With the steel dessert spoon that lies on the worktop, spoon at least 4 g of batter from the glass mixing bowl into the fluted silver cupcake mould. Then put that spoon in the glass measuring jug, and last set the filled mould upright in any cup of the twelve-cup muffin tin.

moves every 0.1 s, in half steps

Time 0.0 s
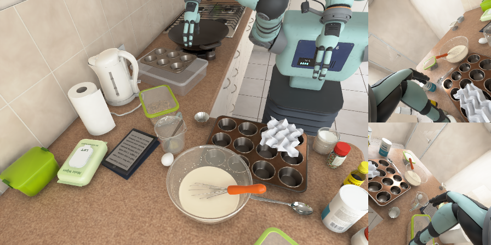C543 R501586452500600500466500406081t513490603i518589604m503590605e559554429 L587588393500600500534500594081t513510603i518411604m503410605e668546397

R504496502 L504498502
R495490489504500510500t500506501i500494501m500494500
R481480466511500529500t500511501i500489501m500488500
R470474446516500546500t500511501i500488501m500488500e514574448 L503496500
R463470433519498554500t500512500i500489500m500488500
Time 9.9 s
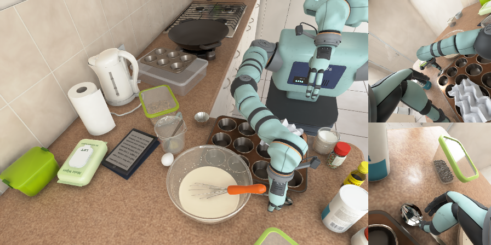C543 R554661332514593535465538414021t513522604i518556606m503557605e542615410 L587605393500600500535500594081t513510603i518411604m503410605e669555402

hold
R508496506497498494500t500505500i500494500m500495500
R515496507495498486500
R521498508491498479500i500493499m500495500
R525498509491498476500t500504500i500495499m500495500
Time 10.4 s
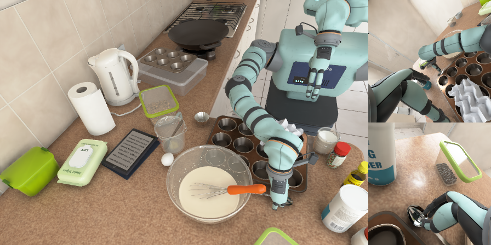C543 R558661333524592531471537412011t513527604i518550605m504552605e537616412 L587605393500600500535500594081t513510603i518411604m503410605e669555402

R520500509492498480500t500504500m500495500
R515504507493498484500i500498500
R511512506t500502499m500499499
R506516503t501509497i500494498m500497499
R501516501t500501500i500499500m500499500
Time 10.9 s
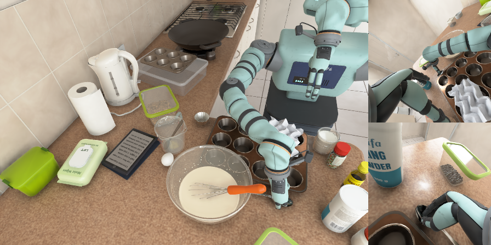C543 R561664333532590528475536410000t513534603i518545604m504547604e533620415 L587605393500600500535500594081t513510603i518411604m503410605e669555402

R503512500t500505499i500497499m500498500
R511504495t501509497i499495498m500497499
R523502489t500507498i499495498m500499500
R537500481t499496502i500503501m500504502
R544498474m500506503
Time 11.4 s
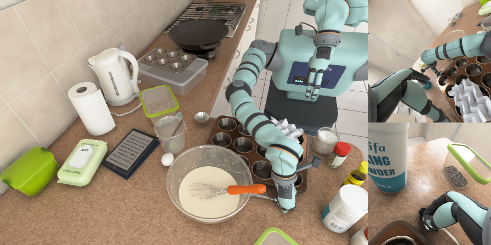C543 R566666330533590528475537410000t512535603i517545605m504543603e538621412 L587605393500600500535500594081t513510603i518411604m503410605e669555401

R546498473m500507503
R543498476t500496501
R533500482m499508503
R523500489t501496501
Rm499509504
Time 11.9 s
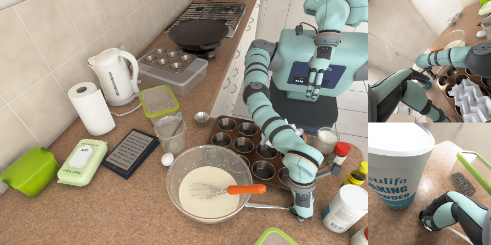C543 R575665324532590528475537410000t512534604i518547605m503544604e552621406 L587605394500600500535500594081t513510603i518411604m503410605e669555401

Rt502495501
Rm500509504
Rt502495501m500510504
R503502503
R503500503t502492501i500503500m500514503
R498488504t502485501i500509500m500519503
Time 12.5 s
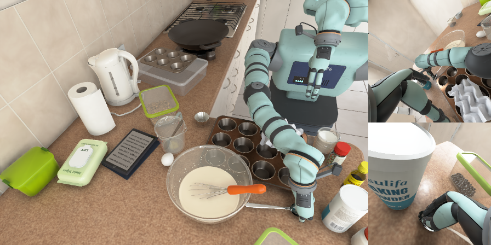C543 R575665324532591527475536410002t512532604i518548605m504546605e553620406 L587605394500600500535500594081t513510603i518411604m503410605e669555401

R493478507t503483501i500509500m500521502
R483480514503500503500t502484500m500517500
R473486521504502507500t500494500m500507500
R456490526504504513500t499503500m500494499e470486509
R444492531507504516500t498506500m500490499
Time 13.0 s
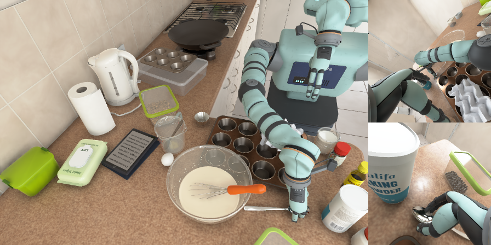C543 R568662327528592529472537411032t514516605i518556605m504565606e547618408 L587605393500600500535500594081t513510603i518411604m503410605e669555402

R440490533508506517500m500491499
R443492533508506517500t499503500
R457494524507504516500
R473498515504502510500
R487498510503500506500
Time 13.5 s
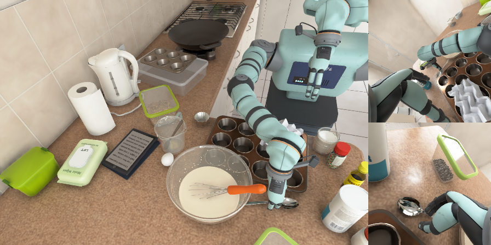C543 R554661333516593534463538415022t513522605i518556605m504556605e539615412 L587605393500600500535500594081t513510603i518411604m503410605e669555402

hold
hold
hold
R499498501500496500500
R492498500500488500500
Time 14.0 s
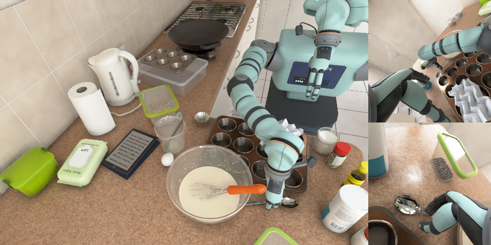C543 R553661333515593535465538414022t513522605i518556605m504556605e539615412 L587605393500600500535500594081t513510603i518411604m503410605e669555402

R484500498500478500500
R479500498500470500500
R476502498500468500500
R476502498499468501500
R483500500499476501500
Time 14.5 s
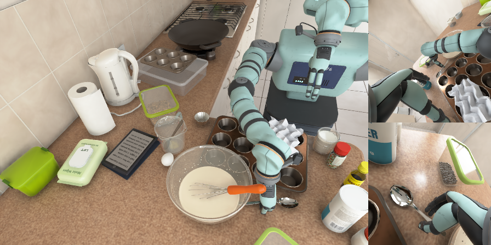C543 R546662332504593537489538408022t513522605i518556605m504556605e540617411 L587605393500600500535500594081t513510603i518411604m503410605e669555402

R490498501500486500500
R497498503500492500500
R501496504
hold
hold
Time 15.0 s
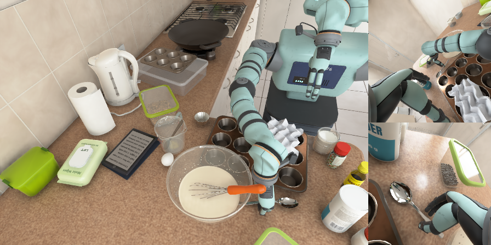C543 R545662332502593538494538408022t513522605i518556605m504556605e541618411 L587605393500600500535500594081t513510603i518411604m503410605e669555402

hold
R503500503
R503502500500502500500
R503502500
R504502502
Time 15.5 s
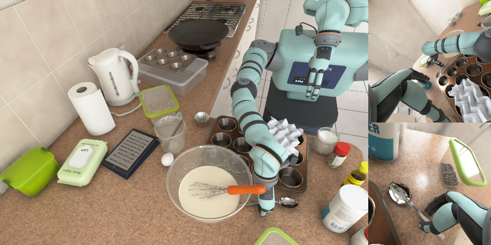C543 R545663331503593538493538408022t513522605i518556605m504556605e542618410 L587605393500600500535500594081t513510603i518411604m503410605e669555402

R503504503
R501504504
R501504504
R501504504
R501502504
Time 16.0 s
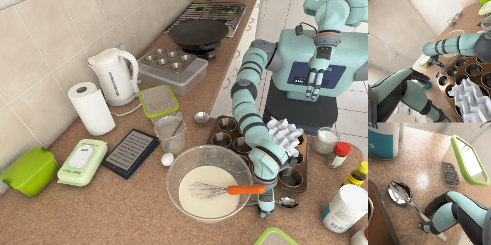C543 R545665331503593538493538408022t513522605i518556605m504556605e542619410 L587605393500600500535500594081t513510603i518411604m503410605e669555402

R503502506
R503502506
R501502504
R501504504
R501496504
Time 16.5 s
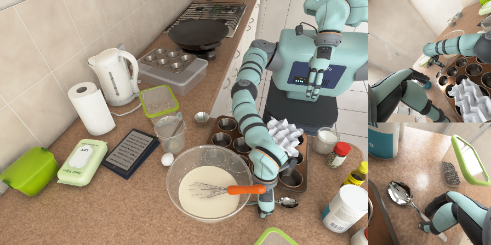C543 R545666331503593537493537408021t513522605i518555605m504556605e542620410 L587605393500600500535500594081t513510603i518411604m503410605e669555402

R503496506500500500500i500502501m500501500
hold
hold
hold
R501498504
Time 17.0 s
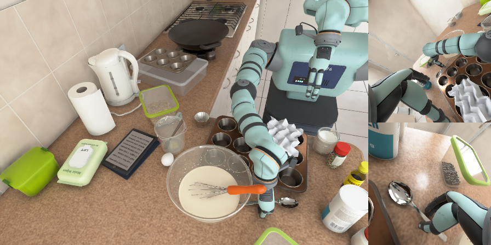C543 R545665331503593537493537407022t513522605i517556605m504557605e542620410 L587605393500600500535500594081t513510603i518411604m503410605e669555402

R500500506t500506500i500495500m500495500
R498502507i500494500
Rt500506500m500495500
Rt500506500i500495500m500495500
Rt500503500i500498500m500497500
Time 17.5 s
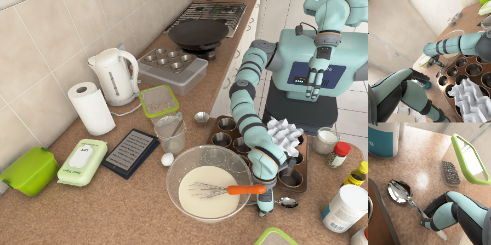C543 R545666331503593537493537408008t513529605i517549605m504550605e541620410 L587605393500600500535500594081t513510603i518411604m503410605e669555402

Rt500507498i500495499m500498499
Rt501511496i500492497m500496498
Ri500493498m500497499
Rm500496499
Rt501507498
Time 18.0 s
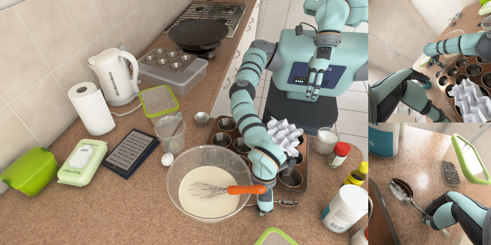C543 R545666331503593537493537408000t513534603i518545605m504548605e541620410 L587605393500600500535500594081t513510603i518411604m503410605e669555402

hold
R504496504500502500500t501505498
R508496506500506500500t501504499
R514496506499510501500t500503499i499498499m500498499
R521496508499516501500t500502499
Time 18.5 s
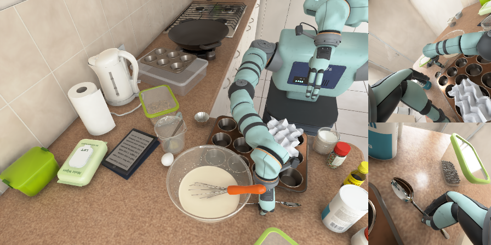C543 R547666332505593537488537408000t513533604i517545605m504548605e540620411 L587605393500600500535500594081t513510603i518411604m503410605e669555402

R525496512500522500500t500502500m500499500
R525494515500526500500i500499500
R524496513500526500500
R518496510500520500500
R510496507500512500500t501502500
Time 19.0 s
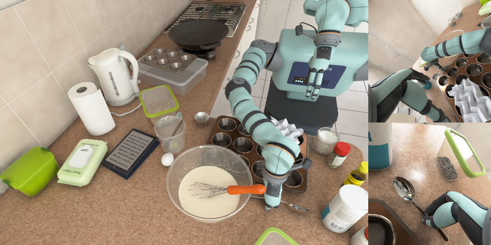C543 R553666334512593535469537412001t513533604i517546605m504548605e537619412 L587605393500600500535500594081t513510603i518411604m503410605e669555402

R504496504500506500500t501501500
hold
Rt500500499i500499500
hold
hold
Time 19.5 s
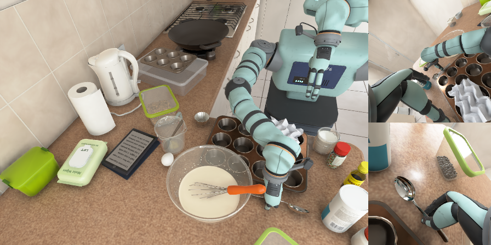C543 R553666334513593535467537413002t513532604i517546605m504547605e537618412 L587605393500600500535500594081t513510603i518411604m503410605e669555402

R503494503
R503492503m500501500
Rt500501500
hold
Rm500499500
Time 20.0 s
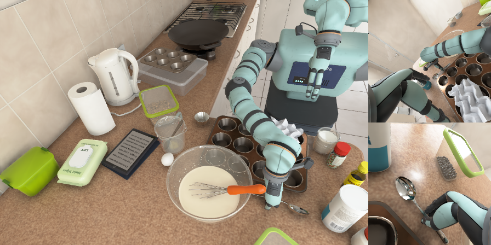C543 R553665334513593535468537413002t513532604i517546605m504548605e537618412 L587605393500600500535500594081t513510603i518411604m503410605e669555402

hold
Rt500507498i500495498m500497499
Rt502517493i499488494m500494497
Rt503527487i499482491m500491496
Rt504528485i499481489m500491495
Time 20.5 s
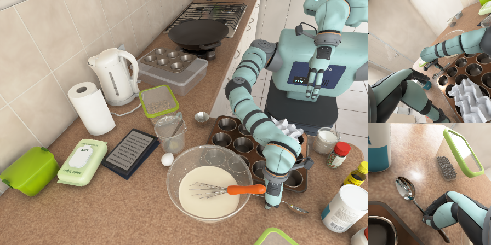C543 R553665334513593535468537413000t512535603i517544605m503546604e537618412 L587605393500600500535500594081t513510603i518411604m503410605e669555402

hold
Rt504526486
hold
hold
R501492504
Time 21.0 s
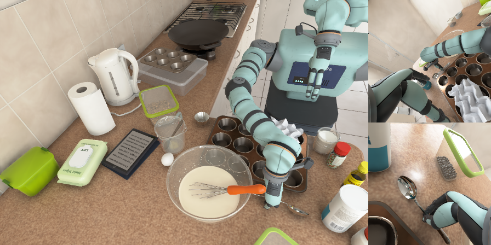C543 R553665334513593535468537413000t513536603i517544604m502545604e537618412 L587605393500600500535500594081t513510603i518411604m503410605e669555402

R501488504
R503488503
R501486501
R501486501
hold
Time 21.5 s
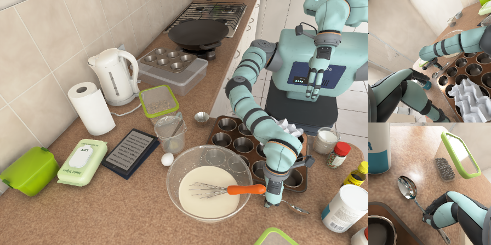C543 R553663334513593535468537413000t513536603i517544604m502545604e538617412 L587605393500600500535500594081t513510603i518411604m503410605e669555402

hold
hold
R503504503504500499500
R503512503507500496500
R500512503507500496500
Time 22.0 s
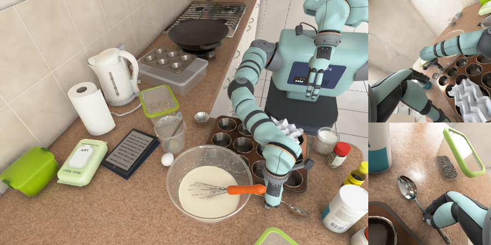C543 R553665334514591538468541414000t513536603i517544604m502545604e539618411 L587605393500600500535500594081t513510603i518411604m503410605e669555402

R501506501
R503500503
R501498504500500500500
hold
hold
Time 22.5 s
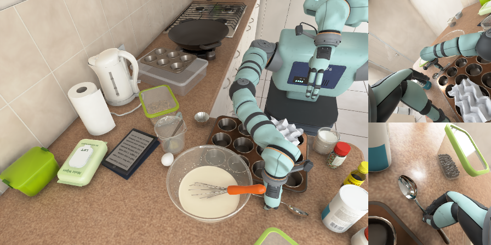C543 R553666334515591539469542415000t513536603i517543604m502545604e541619410 L587605393500600500535500594081t513510603i518411604m503410605e669555402

Rt502519491i499486493m501494497
R503496503501500501500t501507497i500495498m501498499
Rt500499500i500501500m500501500
Rt500499500i499501500m500501500
hold
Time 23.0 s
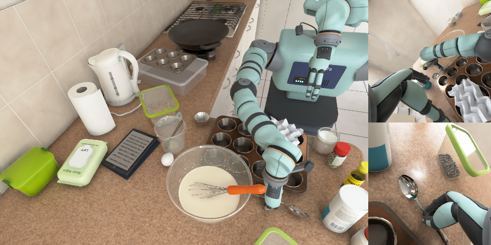C543 R553666334515590540468543415000t513534604i518545605m502547604e542619410 L587605393500600500535500594081t513510603i518411604m503410605e669555402

hold
hold
hold
Rt500499499i499501499m499501499
hold
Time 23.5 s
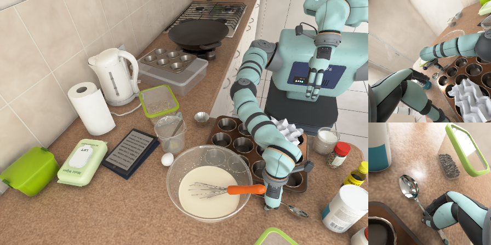C543 R553666334515590540468543415001t513533603i517546604m502547604e542619410 L587605393500600500535500594081t513510603i518411604m503410605e669555402

Rm500501500
R501498504
Rt500496501i501504501m502503502
R503498503t501500501i501501501m502501501
Rt501505499i501498499m501500500
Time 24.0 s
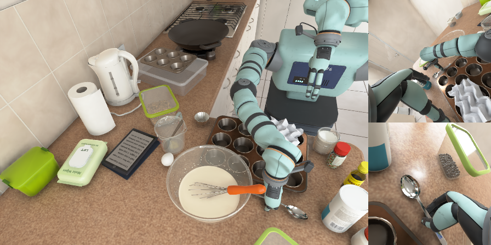C543 R553666334515590540468543415005t513531603i517549605m504550605e542619410 L587605393500600500535500594081t513510603i518411604m503410605e669555402

Rt501508498i500495498m500498499
Rt501506498
R501496504t500502500i500498500m500499500
Rt500499500i500500501m501500500
Rt500498500i500501500m500501500
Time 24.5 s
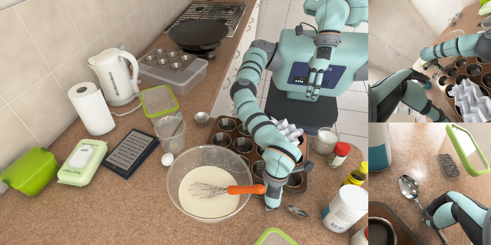C543 R553666334515590540468543415001t513534603i518547605m504549604e542619410 L587605393500600500535500594081t513510603i518411604m503410605e669555402

Ri500501500m500502500
Rt500499500
Rm500501500
hold
hold
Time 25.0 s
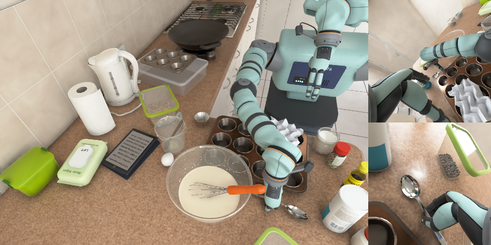C543 R553666334515590540468543415004t513533603i518548604m504550604e542619410 L587605393500600500535500594081t513510603i518411604m503410605e669555402

R501494504493498501500t500494500i500506500m500505500
R501492504487498504500t500492501i500507501
R501494504481500507500t500491501i500507501m500505501
R501496504480500508500t500494501m500503501
R503498503479500507500t500496501
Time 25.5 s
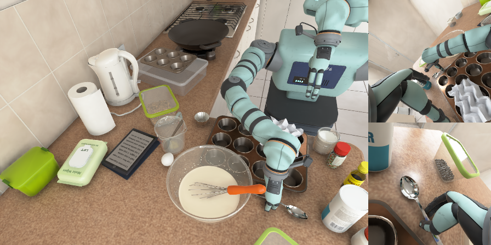C543 R553666334509596527467528410019t513524604i518556605m503556605e534618414 L587605393500600500535500594081t513510603i518411604m503410605e669555402

R503498500480500505500
R500498500487500504500
R500498500
hold
hold
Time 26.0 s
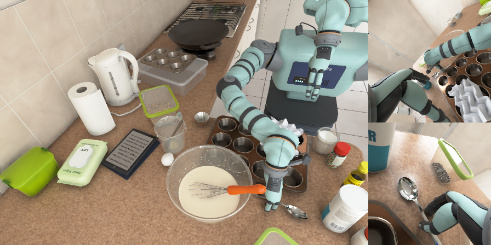C543 R552666333507598519467520408021t513522605i518556605m503556605e530619416 L587605393500600500535500594081t513510603i518411604m503410605e669555401

hold
R500496503506506497500
R498494504511512495500
R498494504516518493500
R497494503520522492500
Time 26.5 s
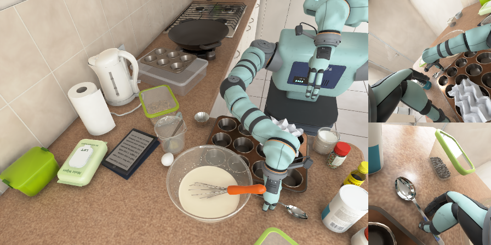C543 R552666334514595527458531414022t513522605i518556605m503556605e533618414 L587605393500600500535500594081t513510603i518411604m503410605e669555402

R498494504520524492500
R498496504517522492500
R500498503511514495500
R501498504506506497500
Ri500501500
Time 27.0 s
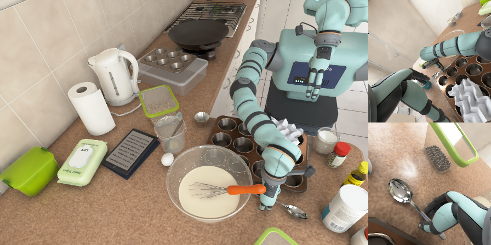C543 R552665334524590536449543425021t513522605i518556605m503556605e541618410 L587605393500600500535500594081t513510603i518411604m503410605e669555402

hold
hold
R500500503499500501500t500506500i500495500m500495500
R500502503
Ri500495500m500495500
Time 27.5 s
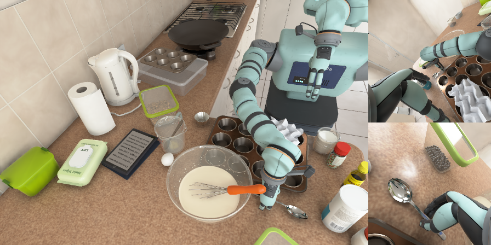C543 R552666334523591535449542425013t513527605i518552605m503552605e541618410 L587605393500600500535500594081t513510603i518411604m503410605e669555402

Rt500505500i500495500m500495500
Rt500505500i500496500m500495500
Rt500505500i500495500m500495500
Rt500505500i500495500m500495500
Rt500500499i500495500m500500499
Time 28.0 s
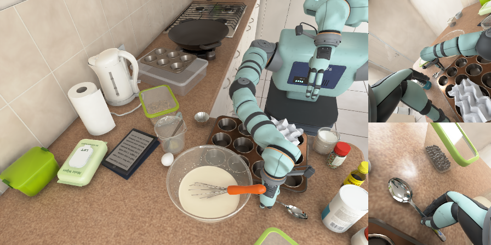C543 R552666334523591535449542425004t513530605i518546606m503547606e541618410 L587605393500600500535500594081t513510603i518411604m503410605e669555402

Rt500507498i500497499m500497499
Rt502519492i499490495m500494497
Rt504530485i499484491m501490495
Rt505531483i499483490m501489494
Rt505529484
